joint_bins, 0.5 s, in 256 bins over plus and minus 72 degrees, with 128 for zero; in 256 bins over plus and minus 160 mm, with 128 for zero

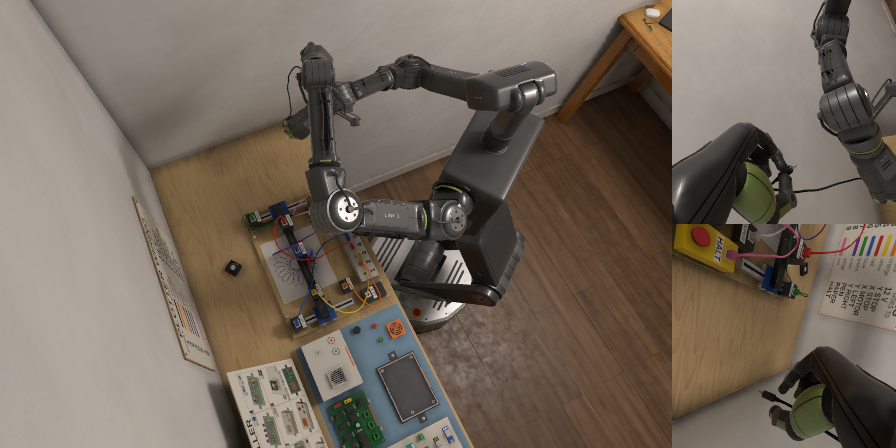R joints 71 5 -65 87 39 -72 -41, 582 91 204, 76 -19 -62, 1 96 -29, 7, tips 15 31 124, 15 63 125, 6 44 74, -10 40 66, -22 39 59. L joints 129 39 -96 90 119 -58 -48, 523 85 461, 58 0 -81, 0 100 0, 0, tips 18 -36 106, 19 -56 107, 7 -44 65, -10 -42 57, -22 -41 52. Torso joints 457. Base. Camera 68 761 1424, 17 -34 -92, -86 -51 3

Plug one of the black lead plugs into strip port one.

128 128 128 128 128 128 128 0 128 132 128 129 123 128 128 128 128 128 128 129 129 128 129 128 128 128 128 128 128 128 1 128 128 128 128 128 128 128 128 128 128 128 128 128 128 128 128 128 128 128
